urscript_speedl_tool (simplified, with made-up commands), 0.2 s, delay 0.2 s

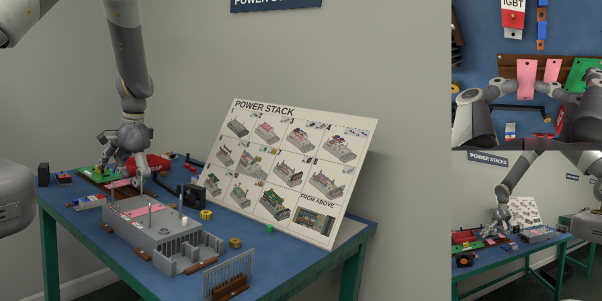R -257 345 995, -8 99 9, -70 -12 71, 27, tips 0 -27 158, 30 115 164, 0 23 160, -30 115 165. Base. Camera 391, 1 24 97, 100 -6 0

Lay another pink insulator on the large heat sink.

speedl(in_tool([0.115, -0.219, -0.174, 0.14, 0.02, 0.00]), a=5)
rq_move(215)
set_thumb([0.000, 0.000, 0.000])
set_index([0.000, 0.000, 0.000])
set_middle([0.000, 0.000, 0.000])
set_ring([0.000, 0.000, 0.000])
set_base([0.000, 0.000, 0.00])
